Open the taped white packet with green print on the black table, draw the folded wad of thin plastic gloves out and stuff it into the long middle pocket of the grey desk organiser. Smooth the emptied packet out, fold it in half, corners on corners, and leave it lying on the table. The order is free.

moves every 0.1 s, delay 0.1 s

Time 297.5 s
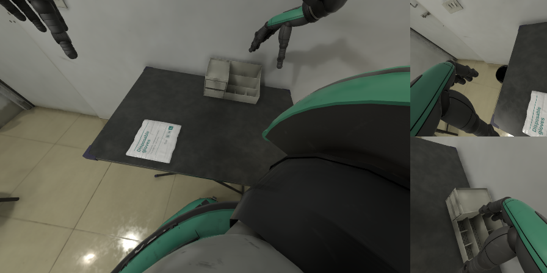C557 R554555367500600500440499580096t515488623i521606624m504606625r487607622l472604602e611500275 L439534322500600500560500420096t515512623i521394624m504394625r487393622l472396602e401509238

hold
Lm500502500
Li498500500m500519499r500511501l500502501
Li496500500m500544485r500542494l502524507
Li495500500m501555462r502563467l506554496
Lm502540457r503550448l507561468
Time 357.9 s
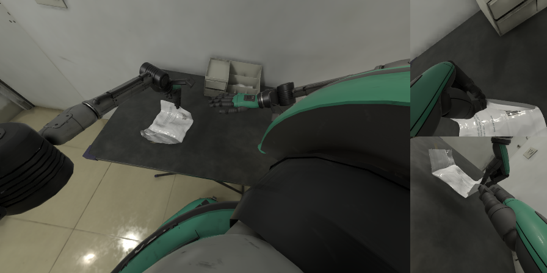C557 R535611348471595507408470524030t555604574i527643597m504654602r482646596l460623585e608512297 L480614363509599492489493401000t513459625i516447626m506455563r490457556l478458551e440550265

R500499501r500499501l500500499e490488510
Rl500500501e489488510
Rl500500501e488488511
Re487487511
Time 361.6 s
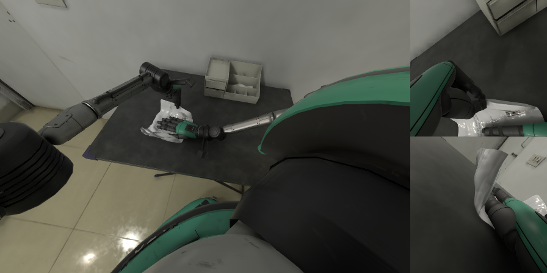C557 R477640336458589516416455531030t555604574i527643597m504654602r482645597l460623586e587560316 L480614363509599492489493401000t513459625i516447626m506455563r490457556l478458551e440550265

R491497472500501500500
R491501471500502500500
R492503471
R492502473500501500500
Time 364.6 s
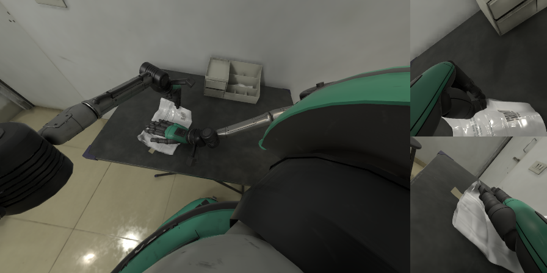C557 R469635328458589516416455531030t555604574i527643597m504654602r482645597l460623586e583562318 L480614363509599492489493401000t513459625i516447626m506455563r490457556l478458551e440550265

R497513491
R495505484
R494500481500501500500
R494500481
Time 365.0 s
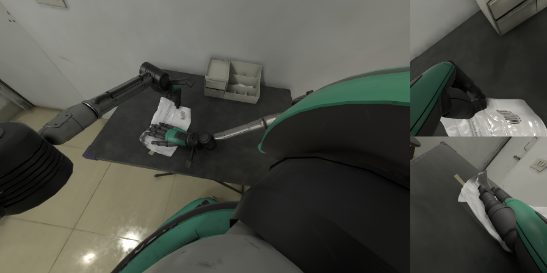C557 R467640324457589516417454531030t555604574i527643597m504654602r482645597l460623586e581566317 L480614363509599492489493401000t513459625i516447626m506455563r490457556l478458551e440550265

R494500482500501500500
R493500481
R494500481500501500500
R494500481
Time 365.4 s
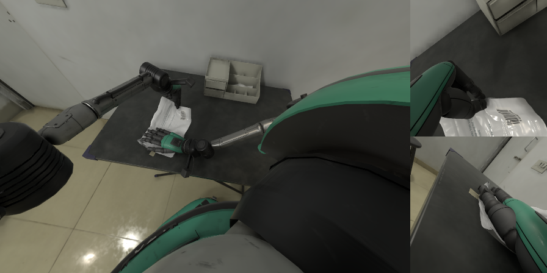C557 R465640318457589516417454533030t555604574i527643597m504654602r482645597l460623586e580568316 L480614363509599492489493401000t513459625i516447626m506455563r490457556l478458551e440550265

R494500481500501500500
R495498483
R500491489
R505481496500499499500
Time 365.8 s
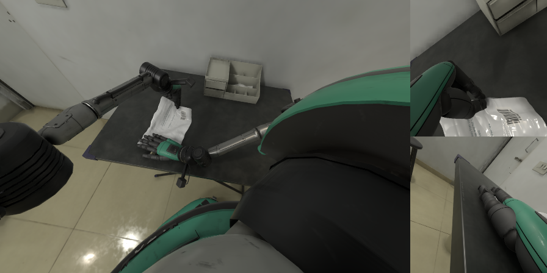C557 R463639310458589517418454534030t555604574i527643597m504654602r482645597l460623586e578571316 L480614363509599492489493401000t513459625i516447626m506455563r490457556l478458551e440550265

R509475499
R512476500500499499500
R521484505500499499500
R531492510499499499500
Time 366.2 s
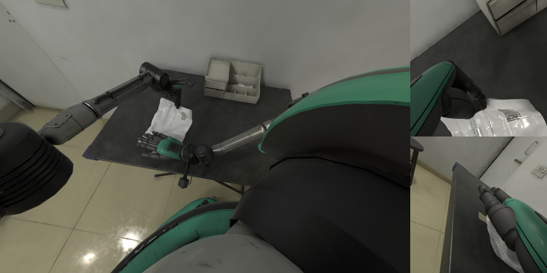C557 R467630310459589516417455533030t555604574i527643597m504654602r482645597l460623586e584563317 L480614363509599492489493401000t513459625i516447626m506455563r490457556l478458551e440550265

R538498513499499499500
R540499513
R540499513500499499500
R537499512
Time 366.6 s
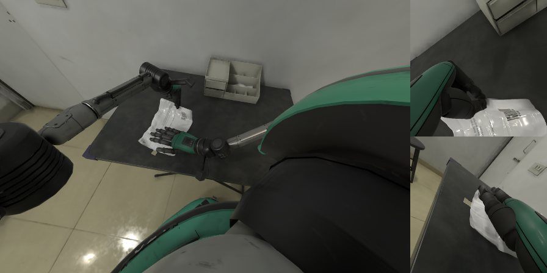C557 R482629315459590515416456532030t555604574i527643597m504654602r482645597l460623586e595551313 L480614363509599492489493401000t513459625i516447626m506455563r490457556l478458551e440550265

R524499508499499499500
hold
hold
hold
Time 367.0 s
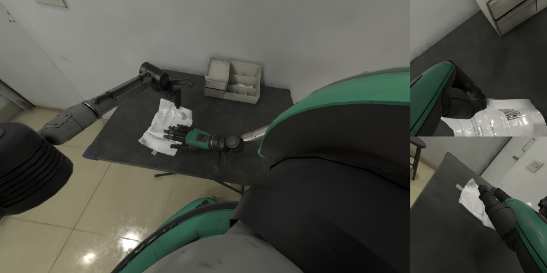C557 R490629317460590514415457531030t555604574i527643597m504654602r482645597l460623586e598546312 L480614363509599492489493401000t513459625i516447626m506455563r490457556l478458551e440550265

hold
R501509498
R501517497
R501521497
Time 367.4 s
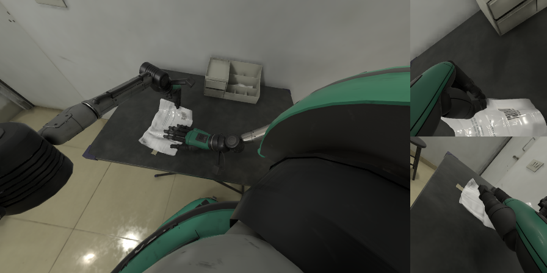C557 R490630317460591514415457531030t555604574i527643597m504654602r482645597l460623586e598547312 L480614363509599492489493401000t513459625i516447626m506455563r490457556l478458551e440550265

R500519498501500501500
R500517499 L500498499501500500500
R500514500 L499495497502500500500
R499508500500500501500 L498490494503501499500
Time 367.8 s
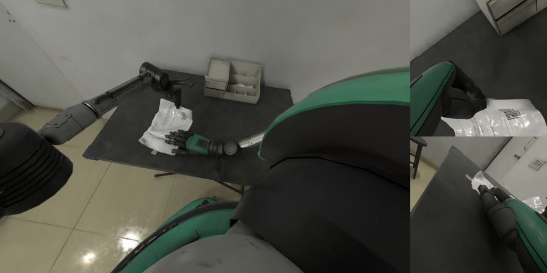C557 R490639316459590515416456531030t555604574i527643597m504654602r482645597l460623586e596553312 L480613363509599493489494401000t513459625i516447626m506455563r490457556l478458551e438549265

R500503500 L496487492505501499500
R500501500 L496484489506500498500
L495483485507500497500e466493487
Ri499499501 L493482481509500497500
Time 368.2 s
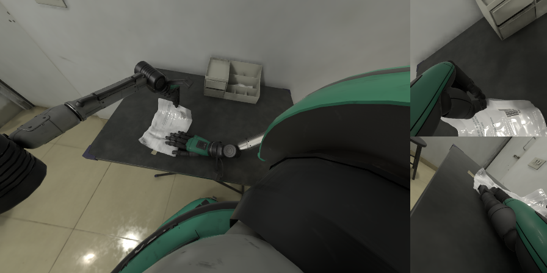C557 R490640317458589515416455531030t555604574i527644596m504654601r482645597l460623586e595554312 L479608360510599500489501401000t513459625i516447626m506455563r490457556l478458551e427548261

Rm500499501 L492483477510501497500
L491486472511501496500
Rm500498501 L490488469513501495500
L489493467515501495500
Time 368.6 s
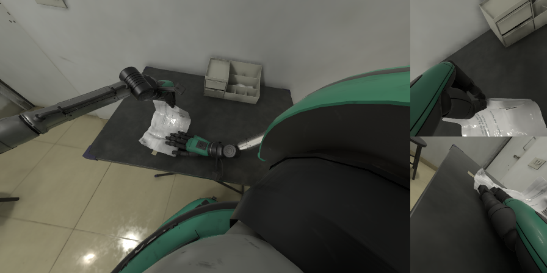C557 R489640317458589515416455531030t555604574i527644596m504654601r482645597l460623586e595554312 L476601351515598515488517402000t513459625i516447626m506455563r490457556l478458551e411548251

Ri500499502 L489496465516501495500
L489501465517501494500
Rm500499502 L488505464518501494500
L488510465518501494500
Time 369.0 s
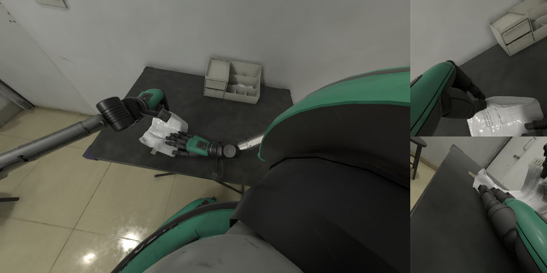C557 R490640317458589515416455531030t555604574i527644597m504653601r482645597l460623586e595554312 L472599340521592534489537408000t514459625i516447626m506455563r490457556l478458551e402556237

L488513466517501494500
Ri500499501 L490516469516501495500
L491518472514501495500
L492519476512501496500
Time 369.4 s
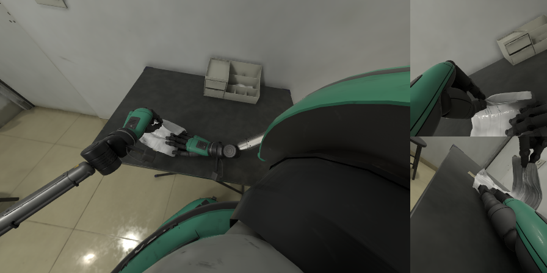C557 R490640317458589515416455531030t555604574i527644597m504654602r482645597l460623586e595554312 L467604326529577556492560421000t513459625i516447626m506455563r490457556l478458551e401577208

Ri500498501 L493518480510501497500
L494517485508501498500
L495516487506500498500
L496516489506500498500
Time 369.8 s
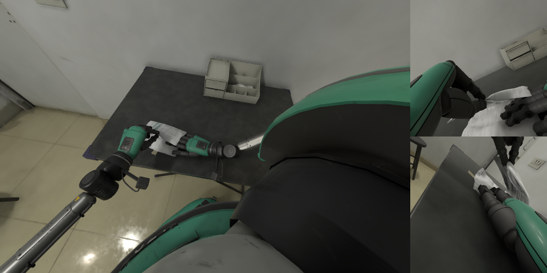C557 R490640317458589515416455531030t555604574i526643596m504654602r482645597l460623586e595554312 L464610318533568565494570429000t513459625i516447626m506455563r490457556l478458551e410587193

Rm500498502 L496515489505500498500
L497510493
hold
Ri501499502
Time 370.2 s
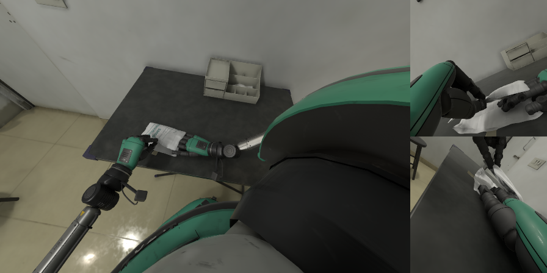C557 R489640317458589515416455531029t555604574i526643597m504653602r482645597l460623586e595554312 L463615315534564569495574433000t513459625i516447626m506455563r490457556l478458551e418592187

hold
hold
hold
R502497499m500499502
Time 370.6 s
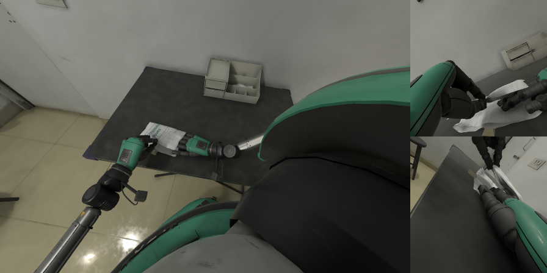C557 R489640317458589515416455531030t555604574i527643597m504653602r482645597l460623586e595554312 L463615315534564569496574433000t513459625i516447626m506455563r490457556l478458551e418592187

R505494498i500499501
R514493495
R524496492i499501499m500501499
R529498490
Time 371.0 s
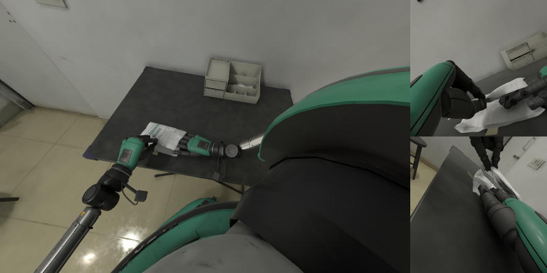C557 R493638315458590515416456531029t555604574i527642598m504652604r482645597l460623586e598550310 L463615315534564569496574433000t513459625i516447626m506455563r490457556l478458551e418592187

R530499490 L500500499
R529499491m500501499 L500503499501501500500
R530499491 L500506499501502500500
R529499491m500501499 L500507499500502500500
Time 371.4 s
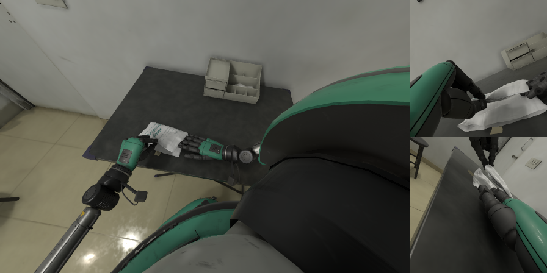C557 R505638312458590515416455531030t555604574i526643597m504654602r482645597l460623586e602542308 L463616315535564569495575433000t513459625i516447626m506455563r490457556l478458551e419593186

R528497491m500501498 L500507499500502500500
R519486498 L500508499500502500500
R510473504 L501508499500502500500
R504464509m500501498 L501507499500502500500
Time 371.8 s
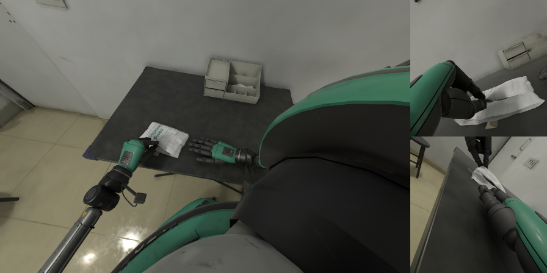C557 R514636309458590515416456531029t555604574i526643597m504653603r482645597l460623586e604536307 L463618314537564568493575434000t513459625i516447626m506455563r490457556l478458551e420594186

R503466508500501499500m500501498 L500507499500502500500
R502478505m500502497
R501491502
Rm500503497
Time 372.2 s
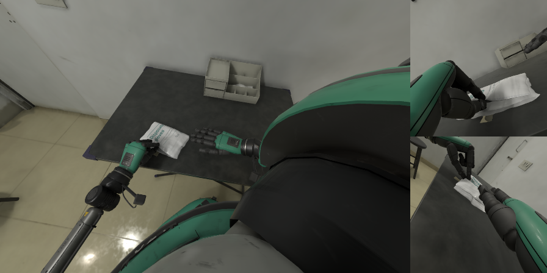C557 R516624312459590516416456531028t555604574i526643597m504651605r482645597l460623586e606523304 L463621314538564567492575434000t513459625i517447626m506455563r490457556l478458551e421594186

hold
Rm500503496 L500500500
Rm500502497 L500500500
Rm500500499
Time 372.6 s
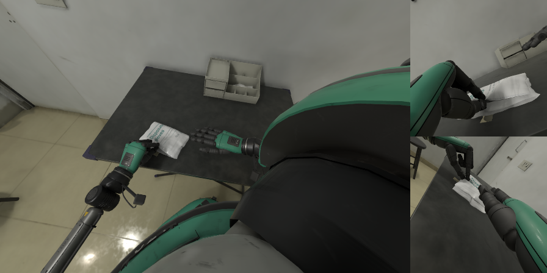C557 R516623312459590515416456531030t555604574i526643597m504654602r482645597l460623586e606523304 L463621314538564567492575434000t513459625i517447626m506455563r490457556l478458551e421594186

Rm500499501
L500500500
hold
hold
R480500508 L502499499
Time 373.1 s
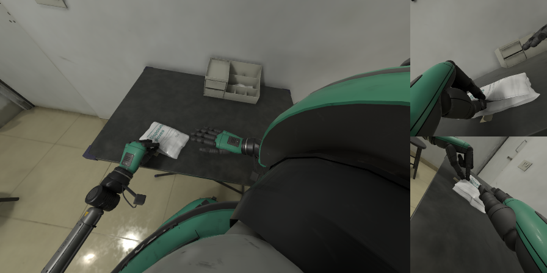C557 R516623312459590515416456531030t555604574i526643597m504653602r482645597l460623586e606523304 L463621314538564567492575434000t513459625i517447626m506455563r490457556l478458551e421594186

R461500516500502501500 L504499498500499500500
R449500520 L504499498
R450500519500503500500 L504498498500499500500
R450500519 L503499498
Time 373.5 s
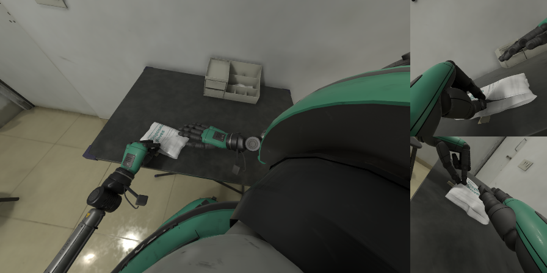C557 R501624318459590516417456533030t555604574i526643597m504653602r482645597l460623586e604532307 L464621313537564567492574434000t513459625i517447626m506455563r490457556l478458551e421594186

R452502519501503500500 L503500498
R457511518501502501500e475539515 L502501499
R465519515501501502500e474535513 L502501499
R479516509
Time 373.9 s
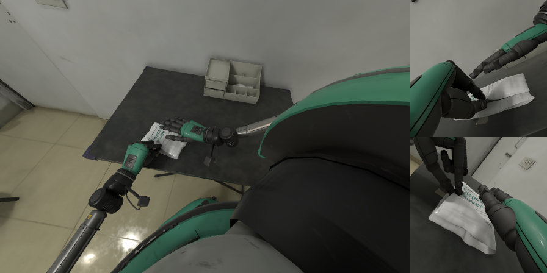C557 R483627325459590517418456536030t555604574i526643597m504653602r482645597l460623586e597548313 L466621313537564567493574434000t513459625i517447626m506455563r490457556l478458551e422595185

R492507503 L501500499
hold
hold
hold
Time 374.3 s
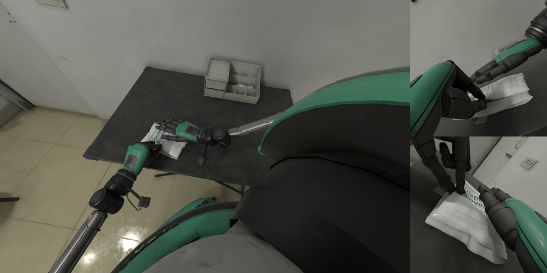C557 R479630327458589518418454535030t555604574i526643597m504653602r482645597l460623586e592554315 L466621313537564568493575434000t513459625i517447626m506455563r490457556l478458551e423595185

R500513500500498500500
R500524501500496500500
R500524500
R500515501
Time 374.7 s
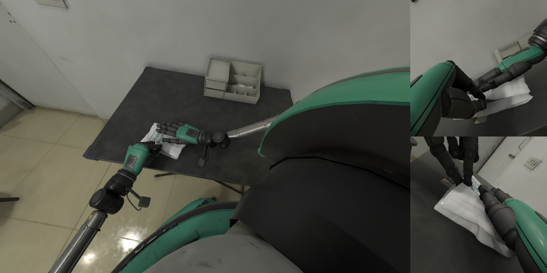C557 R479636327458589516417455533030t555604574i526643597m504653602r482645597l460623586e591557314 L466621312537564567493574434000t513459625i517447626m506455563r490457556l478458551e423595185

R500511500 L500499500
R500509500
R500506499
hold
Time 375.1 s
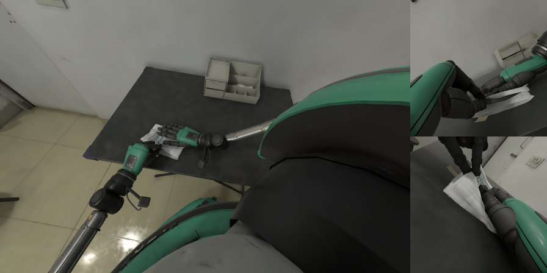C557 R479640327457589516417454533030t555604574i526643597m504653602r482645597l460623586e590560314 L466621313537564567493575434000t513459625i517447626m506455563r490457556l478458551e423595185

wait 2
Rt501500500
R500500501
hold
R500500501
Rt499500500
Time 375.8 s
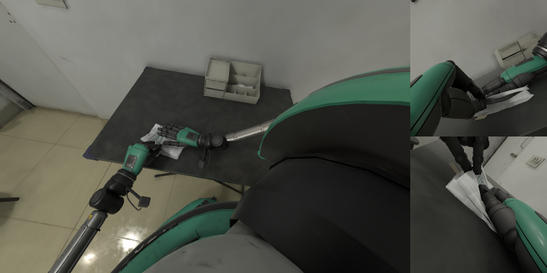C557 R479640327457589516417454533029t555604574i526643597m504653602r482645597l460623586e590560314 L466621313537564567493575434000t513459625i517447626m506455563r490457556l478458551e423595185

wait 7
L500499500t503484494i502515494
Lt502492497i501507497m500501504r500501502l501502502
L500498500t502504499i499494500m500500507r500501505l501502506
L499498498t502510500i499489500m500501510r500502505
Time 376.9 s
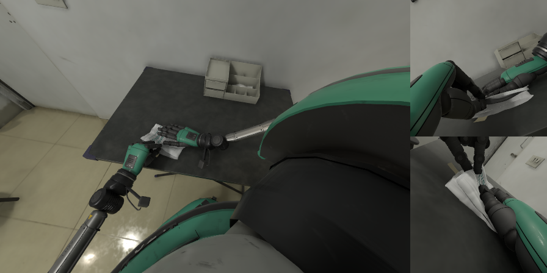C557 R479640327457589516417454533030t555604574i526643597m504653602r482645597l460623586e590560314 L466621313537564567493575434000t513460624i516446626m506456567r490458558l479460553e422595185

L497496490t502511500i499489499l500501503
L495496481i499493499r500500502l500500502
L494496476t500503500i499498500r500500502l500500502
L491495475i500500501m500500501r500500502
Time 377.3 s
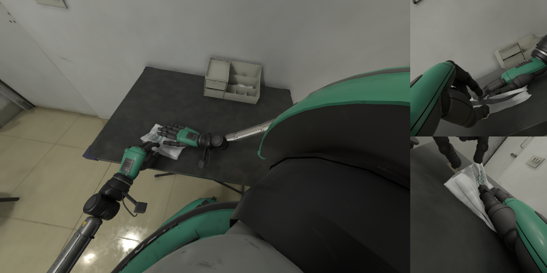C557 R479640327457589516417454533030t555604574i526643597m504653602r482645597l460623586e590560314 L464619306537564567493574434009t515470624i515436625m506457574r490459563l478460557e421593179

L481485477r500500502l500500502
L471473478r500500502
L465467479l501500501
L464466479r500501501
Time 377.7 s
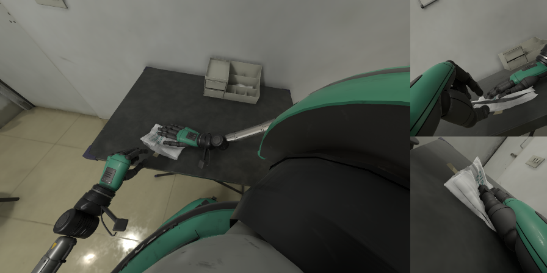C557 R479640327457589516417454533030t555604574i526643597m504653602r482645597l460623586e590560314 L454610297537564568493575434009t515470624i515437626m506457574r490459565l478460559e414584169

L464467480r500501501e481468477
L467468482l500501500e486470479
L479480488e493481486
L492491495e498493494
